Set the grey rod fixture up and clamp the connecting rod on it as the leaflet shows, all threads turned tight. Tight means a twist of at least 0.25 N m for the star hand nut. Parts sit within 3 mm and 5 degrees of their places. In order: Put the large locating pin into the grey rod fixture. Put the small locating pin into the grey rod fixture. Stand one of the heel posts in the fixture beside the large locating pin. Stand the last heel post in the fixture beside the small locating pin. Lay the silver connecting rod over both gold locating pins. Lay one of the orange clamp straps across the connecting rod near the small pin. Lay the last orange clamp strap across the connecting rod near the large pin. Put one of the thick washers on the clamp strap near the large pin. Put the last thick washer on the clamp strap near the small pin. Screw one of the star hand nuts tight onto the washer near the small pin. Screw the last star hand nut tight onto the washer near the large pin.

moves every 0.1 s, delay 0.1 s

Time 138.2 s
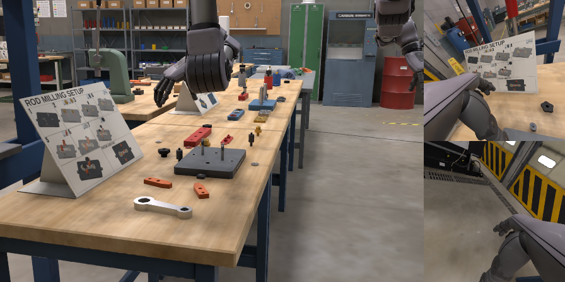C515 R681551617506599512533509406096t515488623i526605624m505606625r484606622l460602603e628485567 L473553580499598522595494532096t515512623i526395624m505394625r484394622l460398603e499524498

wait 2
R499501501500499501500
R499501504501496502500
R498502506502494503500
R497503508503491503500
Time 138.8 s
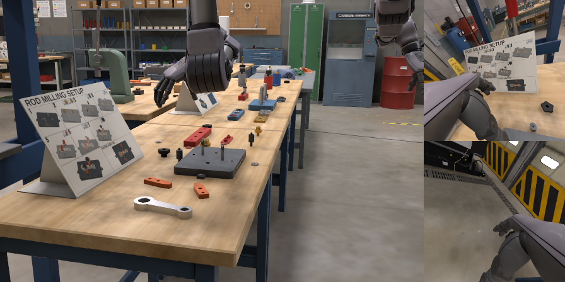C515 R681551618503599513536511408096t515488623i526605624m505606625r484606622l460602603e628485568 L473553580499598522595494532096t515512623i526395624m505394625r484394622l460398603e499524498

R496503511504489504500
R495503513505487505500
R494503516507483506500
R491505517507481507500
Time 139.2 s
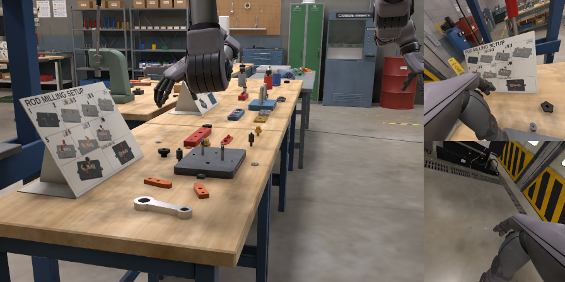C515 R678553623493598519552520417096t515488623i526605624m505606625r484606622l460602603e627488566 L473553580499598522595494532096t515512623i526395624m505394625r484394622l460398603e499524498

R490506519508479507500
R489507522511476506500
R486509523514472506500
R482510525516470506500
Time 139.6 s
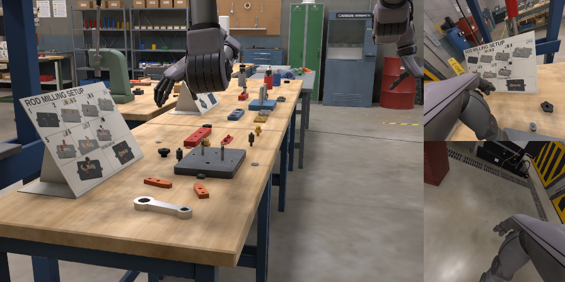C515 R673556632475593527574536443096t515488623i526605624m505606625r484606622l460602603e625493563 L473553580499598522595494532096t515512623i526395624m505394625r484394622l460398603e499524498

R480511528520469505500
R476511530526468504500
R473509528530470502500
R472505525533473500500
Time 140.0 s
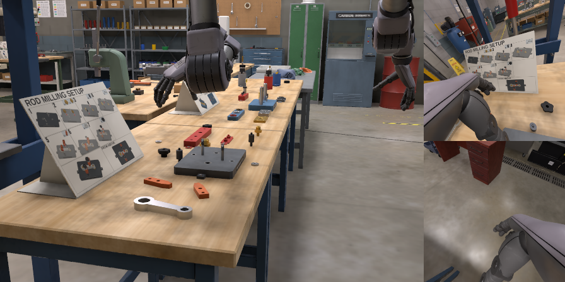C515 R662560645453580538585552497096t515488623i526605624m505606625r484606622l460602603e624502556 L473553580499598522595494532096t515512623i526395624m505394625r484394622l460398603e499524498

R474499520535478499500
R478492514537483497500
R482485507537489495500
R487479500537494494500
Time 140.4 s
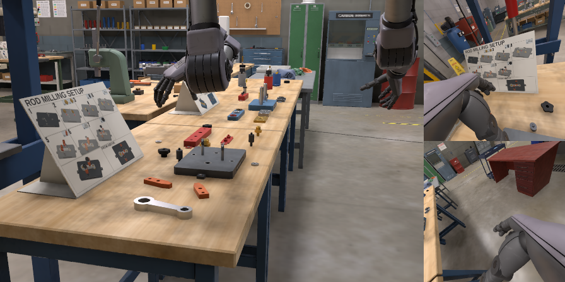C515 R650557653440557557580537547096t515488623i526605624m505606625r484606622l460602603e622513542 L473553580499598522595494532096t515512623i526395624m505394625r484394622l460398603e499524498

R493473493537499493500
R499467487536505491500
R504463481534511490500
R510463476530516489500
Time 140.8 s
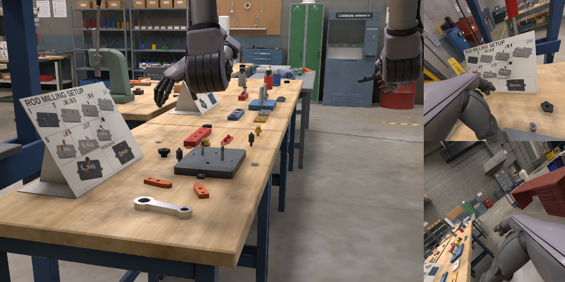C515 R648543650446526580583497556096t515488623i526605624m505606625r484606622l460602603e620521526 L473553580499598522595494532096t515512623i526395624m505394625r484394622l460398603e499524498

R516462473527521489500e494508470
R520463469522527490500e493507473
R522467466515531492500
R523474464509533494500
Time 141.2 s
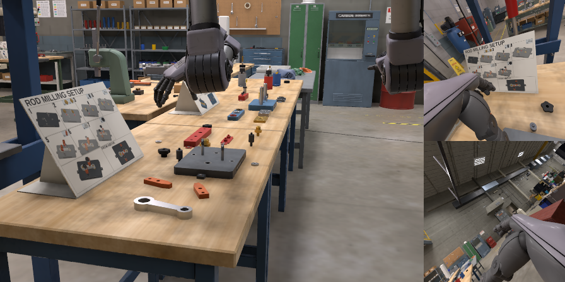C515 R657526639480500598593468519096t515488623i526605624m505606625r484606622l460602603e618525513 L473553580499598522595494532096t515512623i526395624m505394625r484394622l460398603e499524498

R523484465502533498500
R520493465496532502500
R515502466491529505500
R510510467487526508500
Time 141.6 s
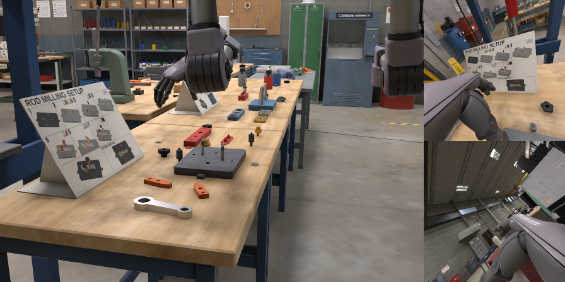C515 R668521624528501596590465474096t515488623i526605624m505606625r484606622l460602603e614527506 L473553580499598522595494532096t515512623i526395624m505394625r484394622l460398603e499524498

R504517469483522511500
R498522470480518514500
R491524472479514516500
R486525474478510517500
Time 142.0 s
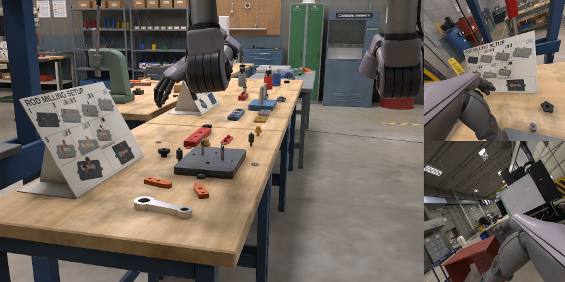C515 R670530609553532579584470456096t515488623i526605624m505606625r484606622l460602603e610527502 L473553580499598522595494532096t515512623i526395624m505394625r484394622l460398603e499524498

R481525475477505517500
R478523477478502517500
R475521480480500517500
R473519482481498516500
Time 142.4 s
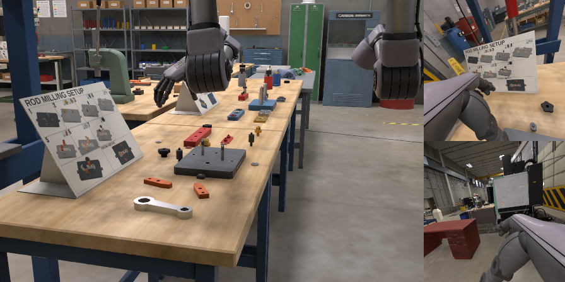C515 R661542597546568558588476458096t515488623i526605624m505606625r484606622l460602603e607528499 L473553580499598522595494532096t515512623i526395624m505394625r484394622l460398603e499524498

R473516483483496515500
R475512485485495514500
R478509487487495512500
R481507489490495510500
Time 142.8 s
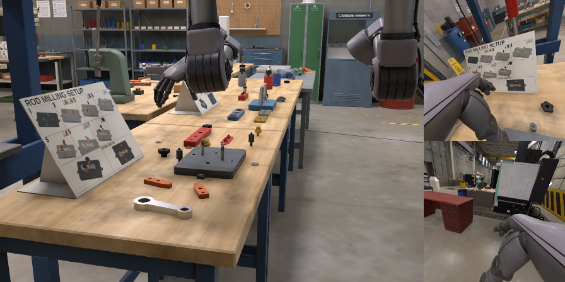C515 R649549589526588540594486469096t515488623i526605624m505606625r484606622l460602603e605528497 L473553580499598522595494532096t515512623i526395624m505394625r484394622l460398603e499524498

R485505492493496508500
R489504494494497506500
R493502497496498503500
hold
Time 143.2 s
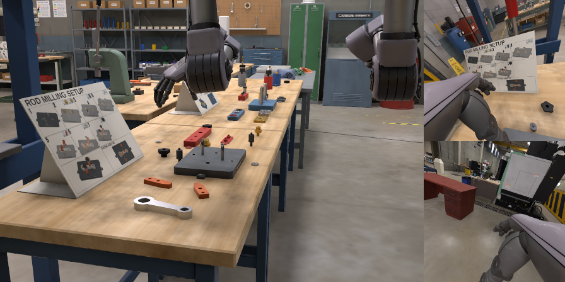C515 R643551585515594531597493475096t515488623i526605624m505606625r484606622l460602603e605528496 L473553580499598522595494532096t515512623i526395624m505394625r484394622l460398603e499524498

R499500500500500501500
R500500500
hold
hold
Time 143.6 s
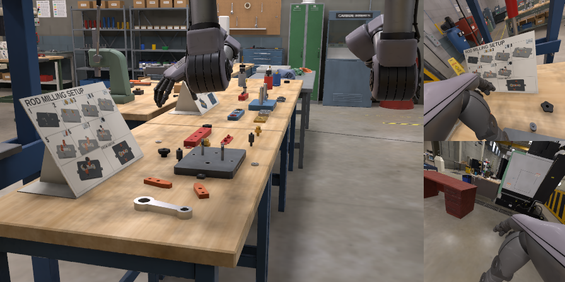C515 R643551585514594531597493475096t515488623i526605624m505606625r484606622l460602603e604528496 L473553580499598522595494532096t515512623i526395624m505394625r484394622l460398603e499524498

hold
Lr501513501l501503502
Lr503539494l505524506
Lr505561468l511555493
Lr504551451l512560464
Lr501525452l507537452
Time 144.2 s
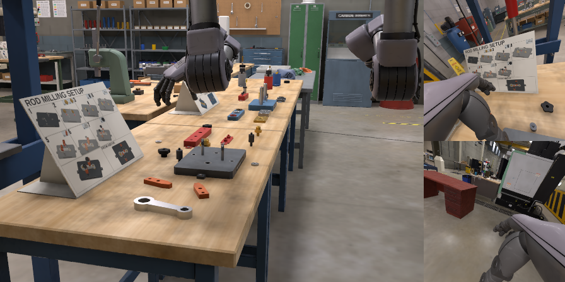C515 R643551585514594531597493475096t515488623i526605624m505606625r484606622l460602603e604528496 L473553580499598522595494532096t515512623i526395624m505394625r487435614l466426609e499524498

Ll502511466
Lr500500491
Lt500499500i500501500m500501500r500500498l500499495
L500503501500501500500t500496501i500504501m500504500l500499497
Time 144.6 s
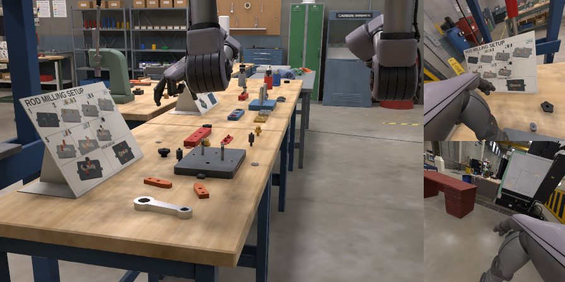C515 R643551585514594531597493475096t515488623i526605624m505606625r484606622l460602603e604528496 L473553580499598522595494532096t515512623i526395624m505394625r489460567l473464563e499524498

L501508502499502499500t500493501i499507501m500508500
L503513506499506499500t500491501i499509501m500510500
L506517512498510498500t500490500i499510500m500511500
L509520517496516497500t500489500i499510500m500511500
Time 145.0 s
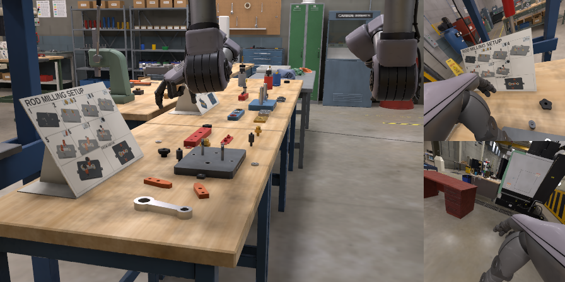C515 R643551585514594531597493475096t515488623i526605624m505606625r484606622l460602603e604528496 L474556581501598521596493528089t515505624i525402626m505401625r489460566l473463560e498524498

L511521522496521496500t500489500i499510500m500511500
L513522525496524496500t500489500i499510500m500511500
L513521527496525496500t500489500i499511500m500511500
L514519527496526496500t500498500i500499500m500501500
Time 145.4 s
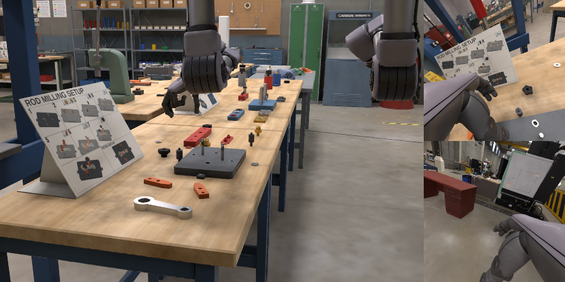C515 R643551585514594531597493475096t515488623i526605624m505606625r484606622l460602603e604528496 L478565590511599513599489500062t515492624i524415626m505415625r489460566l473463560e497525502

L514517526497526497500t501486499i500505500m500506499r500500498l500500499
L514516527498527498500t499500500i500503500m500502500r500500499l500499500
L513515528498527498500t500497500m500504500l500499500
L513514529499527499500t500494499i500504499m500503499l500500501
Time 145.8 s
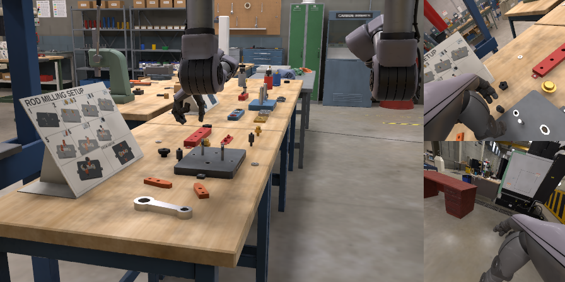C515 R643551585514594531597493475096t515488623i526605624m505606625r484606622l460602603e604528496 L484573601519598501591483462045t516481624i523421626m505422625r489460565l473462559e494527509

L512513528500527500500t501478496i499510498m500510498r500500498l500500498
L512513528501528500500t500501500i500501500m500500501r500500501l500501500
L511512530502528501500m500498501
L509511531503528502500m500495501
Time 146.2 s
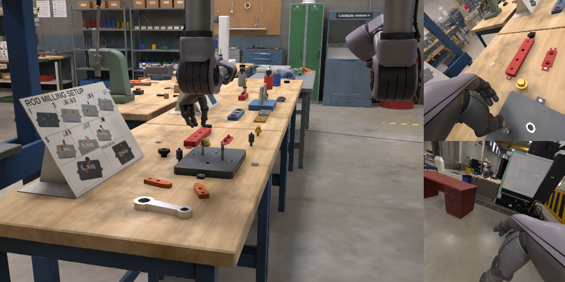C515 R643551585514594531597493475096t515488623i526605624m505606625r484606622l460602603e604528496 L489580613518598492568482429027t516470622i523429625m505429624r489460564l473462558e492528517

L509510530504527502500i500498500
L507510530505526503500
L506510531506525504500
L504510530507523505500
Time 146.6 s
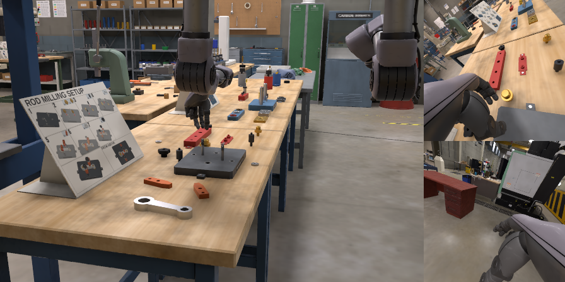C515 R643551585514594531597493475096t515488623i526605624m505606625r484606622l460602603e604528496 L493585626510599491535488407044t515483624i523424625m505424625r489460566l473463559e490528527

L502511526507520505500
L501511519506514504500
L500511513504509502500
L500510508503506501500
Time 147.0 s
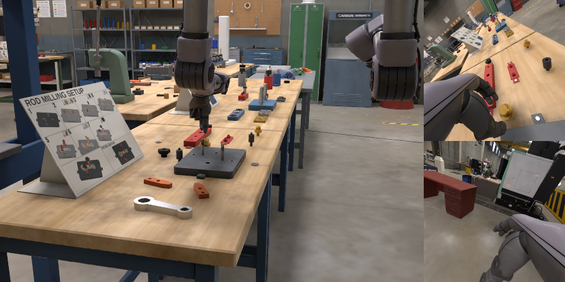C515 R643551585514594531597493475096t515488623i526605624m505606625r484606622l460602603e604528496 L493589637502600497509497400044t515483624i523424625m505424625r489460566l473463559e489527535

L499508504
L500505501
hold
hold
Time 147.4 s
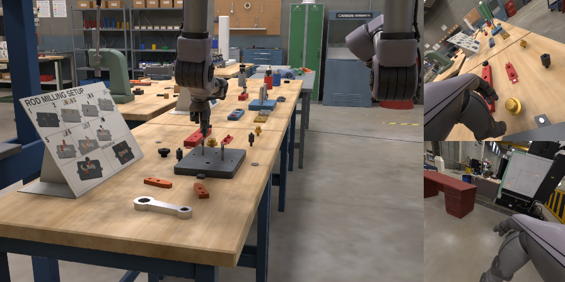C515 R643551585514594531597493475096t515488623i526605624m505606625r484606622l460602603e604528496 L493593640500600500502500400044t515483624i523424625m505424625r489460566l473463559e489527537

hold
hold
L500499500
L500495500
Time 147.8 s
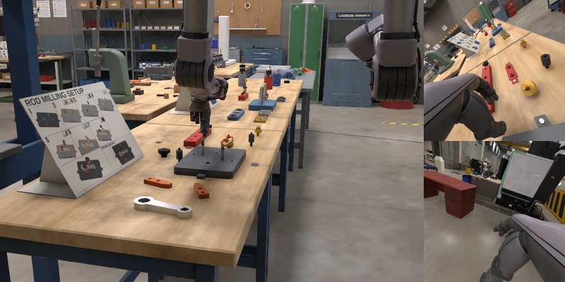C515 R643551585514594531597493475096t515488623i526605624m505606625r484606622l460602603e604528496 L493593640500600500502500400044t515483624i523424625m505424625r489460566l473463559e489527537

L500489499
L500481499503500500500
L500474499506500500500
L500468498511500500500
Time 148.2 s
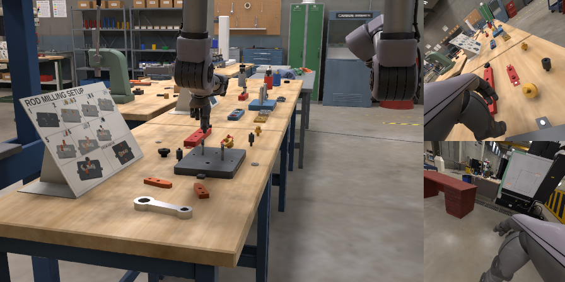C515 R643551585514594531597493475096t515488623i526605624m505606625r484606622l460602603e604528496 L493588640500600502502502400044t515483624i523424625m505424625r489460566l473463559e488527535

L500466498516500500500
L500471497517500500500
L500476497516500500500
L500482498512500499500
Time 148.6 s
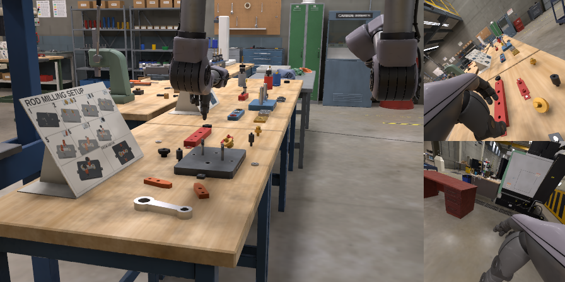C515 R643551585514594531597493475096t515488623i526605624m505606625r484606622l460602603e605528496 L493575640499598520502520402044t515483624i523424625m505424625r489460566l473463559e487528525

L500487499508501499500
L500492500505501500500
L500496500502500500500
L500498500
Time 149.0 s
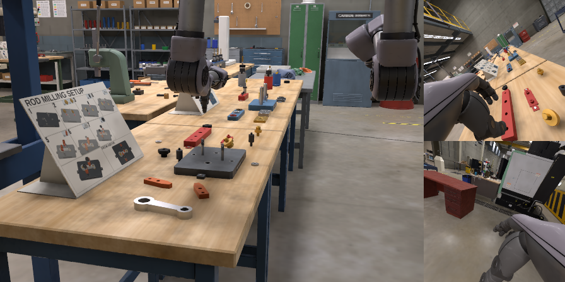C515 R643551585514594531597493475096t515488623i526605624m505606625r484606622l460602603e605528496 L493568640500594535501535406044t515483624i523424625m505424625r489460566l473463559e486527520

hold
L500500500
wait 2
Li500498500m500501500
Lt500507502i501491502m500509497
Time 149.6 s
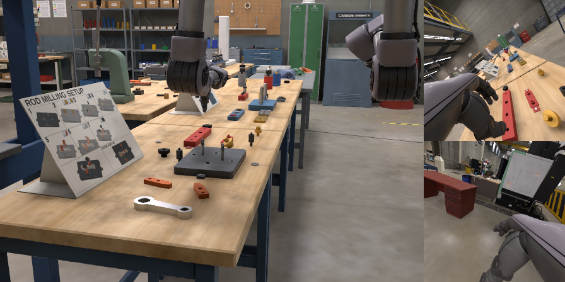C515 R643551585514594531597493475096t515488623i526605624m505606625r484606622l460602603e604528496 L493567640500593536501536407044t515483624i523424625m505424625r489460566l473463559e486527520

Lt500517502i502481502m500525480
Lt500525499i502477499m500531459
Lt500522497i502482497m500520460
Lm500508474
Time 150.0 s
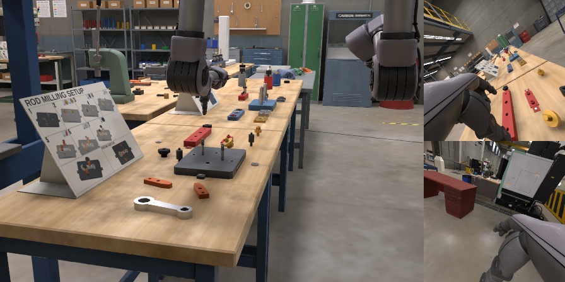C515 R643551585514594531597493475096t515488623i526605624m505606625r484606622l460602603e604528496 L493567640500593535501535407060t515503625i525402626m505454595r489460566l473463559e486527520

Lm500501488
Lm500501494
Lm500500496
hold
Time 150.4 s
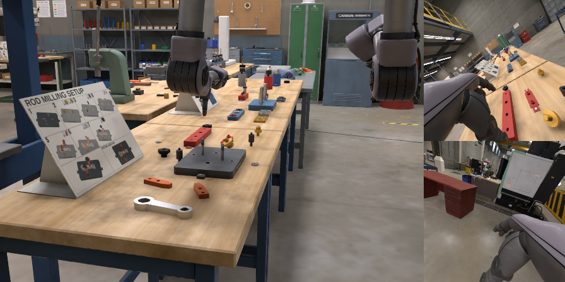C515 R643551585514594531597493475096t515488623i526605624m505606625r484606622l460602603e604528496 L493567640500593535501535407071t515512623i526396625m505456576r489460566l473463559e486527520

B503496502
B510490506
B518482511
B525474515
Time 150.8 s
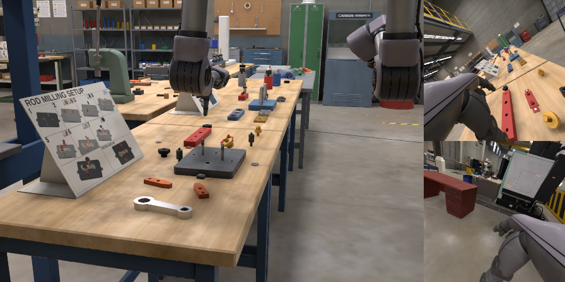C515 R644551587514594531597493476096t515488623i526605624m505606625r484606622l460602603e607528497 L494567640499594535502535406071t515512623i526396625m505456575r489460566l473463559e488527520

B531468519
B537462523
B541458526
B544456527
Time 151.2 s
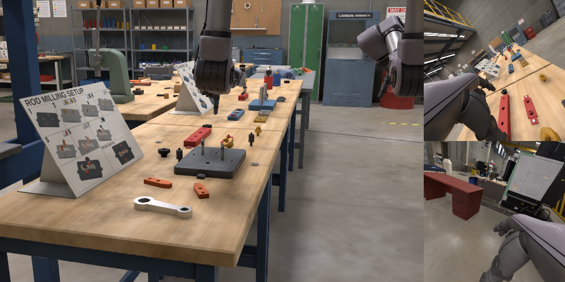C515 R657551605512594532598493483096t515488623i526605624m505606625r484606622l460602603e623528511 L504567648497593535508536407071t515512623i526396625m505456575r489460566l473463559e503527527

B546454528
B547453528
B545454528
B544455527
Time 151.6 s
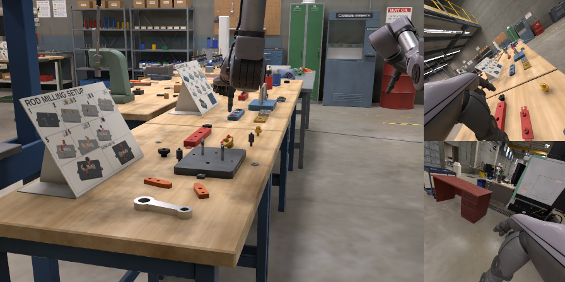C515 R672551630509594533599493491096t515488623i526605624m505606625r484606622l460602603e645528532 L515567660494593535516536408071t515512623i526396625m505456575r489460566l473463559e524527538

B540459525
B536463523
B531469519
B524475515
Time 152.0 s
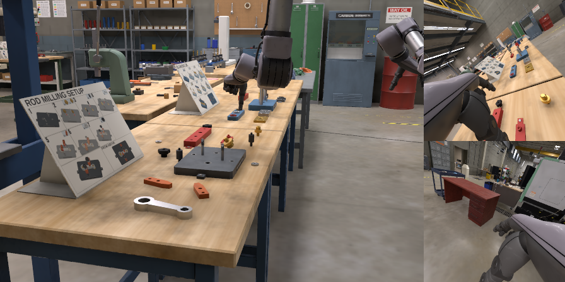C515 R683551652507594534600493498096t515488623i526605624m505606625r484606622l460602603e665528554 L525567670492593535523536409071t515512623i526396625m505456575r489460566l473463559e543527550

B517482511
B510490506
hold
hold
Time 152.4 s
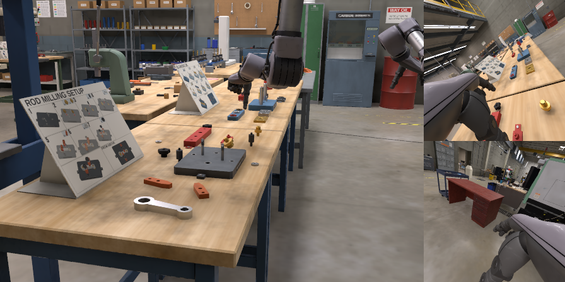C515 R687551661506594534600493501096t515488623i526605624m505606625r484606622l460602603e673528564 L528567674491593534525536410071t515512623i526396625m505456575r489460566l473463559e552527556

hold
hold
hold
hold
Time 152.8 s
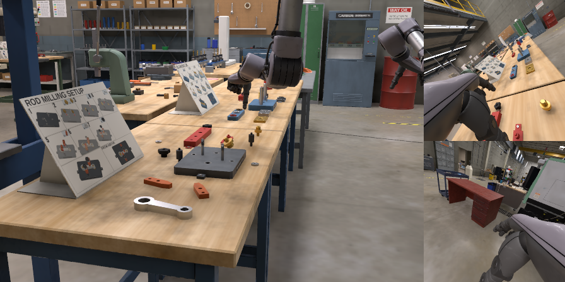C515 R686551660506594534600493501096t515488623i526605624m505606625r484606622l460602603e673528564 L528567674491593534525535410071t515512623i526396625m505456575r489460566l473463559e552527556

hold
L499503497t500494501i499505501
L498506493499499501500t500491501i499509501
L496510488497497503500t500488501i499511501
L495514485495495506500t500489500i499511500
L494518481491493509500t500489500i499510500
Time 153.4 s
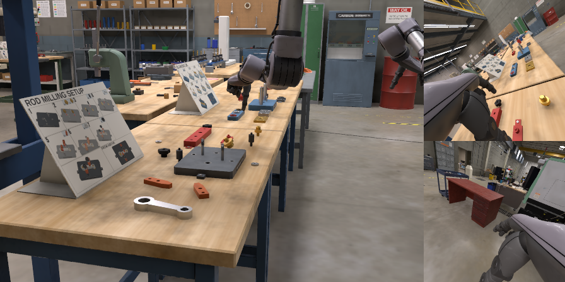C515 R686551660506594534600493501096t515488623i526605624m505606625r484606622l460602603e673528564 L527570671488594532526534410058t515503624i525405626m505456575r489460566l473463559e552527554

L493521477489490512500t500489500i499511500
L493521477488488515500t500489500i499511500
L494521478488488516500t500489500i499511500
L495521481488488517500t500489500i499511500
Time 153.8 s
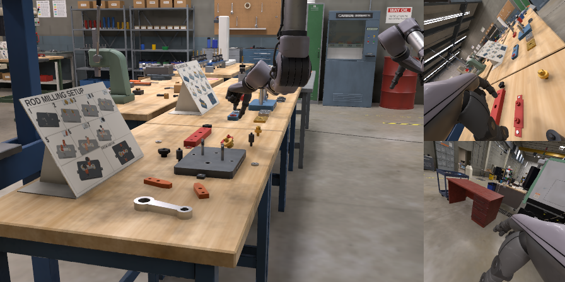C515 R686551660506594534600493501096t515488623i526605624m505606625r484606622l460602603e673528564 L524577662472594517533526409040t515491624i524416626m505456575r489460566l473463559e558527553

L495521482487489519500t500491500i500505500
L497518487489491517500t500493500i500505500
L498515491491493515500t500499500i499506499
L499512494493496510500t501486497i498521495m500500497r500500498l500499498
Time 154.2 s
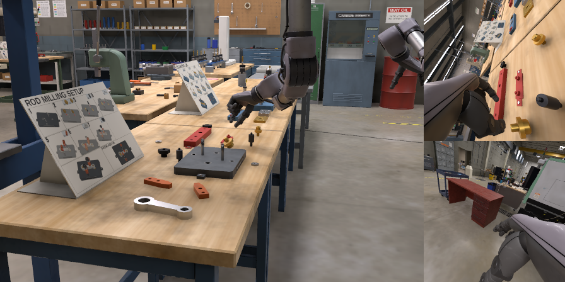C515 R686551660506594534600493501096t515488623i526605624m505606625r484606622l460602603e673528564 L520587652445583490543518412022t515478624i523428626m505456575r489460566l473463559e563528558

L499510495495498507500t500499500i500501500m500500499r500500499l500499500
L499508497497499504500t501492499i500505499
L499506498t499505501i501490502m500500502r500500501l500500501
Lm500500501
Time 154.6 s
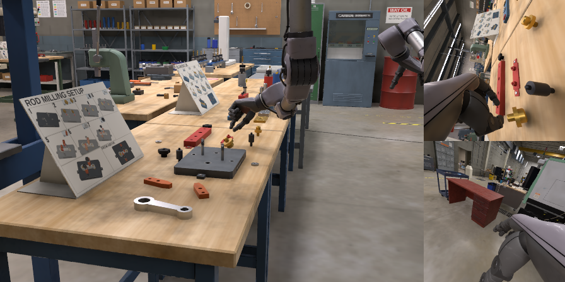C515 R686551660506594534600493501096t515488623i526605624m505606625r484606622l460602603e673528564 L520591650437575482545517412011t515472624i522436625m505456573r489460565l473462559e564528562

hold
hold
hold
L497504498499500501500
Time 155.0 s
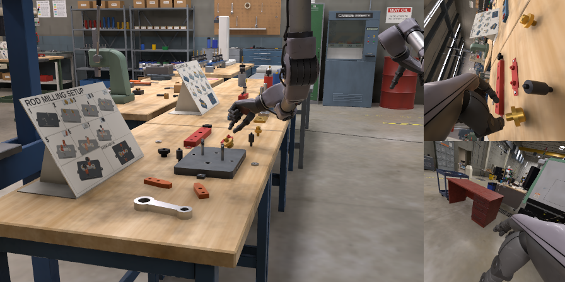C515 R686551660506594534600493501096t515488623i526605624m505606625r484606622l460602603e673528564 L520591650437575481545516412017t515476624i522431625m505456574r489460566l473462559e564528562

L494509497
L492511497
L491512497
L491513497
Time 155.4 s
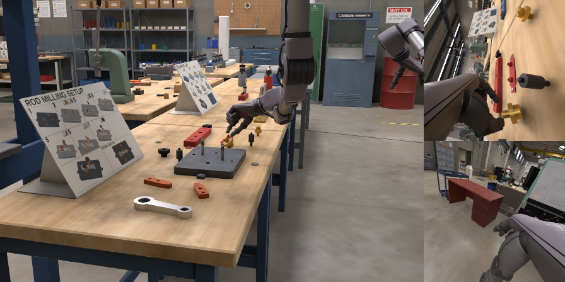C515 R686551660506594534600493501096t515488623i526605624m505606625r484606622l460602603e673528564 L517595648436574481545516412017t515476624i522431625m505456574r489460566l473462559e562528563

L492512497
L494508497499500500500
L496506498
hold
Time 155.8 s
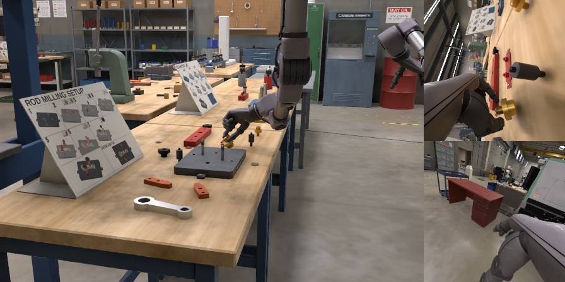C515 R686551660506594534600493501096t515488623i526605624m505606625r484606622l460602603e673528564 L514600647436574480545515412017t515476624i522431625m505456574r489460566l473462559e560528564

L499501500
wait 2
Lt500499500
Lt500495500i499504500
hold
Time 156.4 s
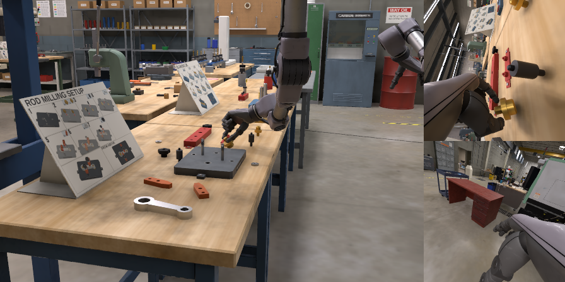C515 R686551660506594534600493501096t515488623i526605624m505606625r484606622l460602603e673528564 L513600647436574480545515412017t515476624i522431625m505456574r489460566l473462559e559528564

hold
Lt500497500i499504500
Lt500497500
Lt500497500i499504500
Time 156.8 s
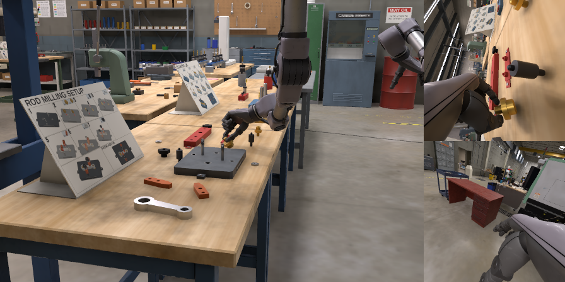C515 R686551660506594534600493501096t515488623i526605624m505606625r484606622l460602603e673528564 L513600647436574480545515412010t515471624i522436625m505456574r489460566l473462559e559528564

Lt500497500i499504500
Lt500497500i499504500
Lt500496500i499505500
Lt501495499i500505498
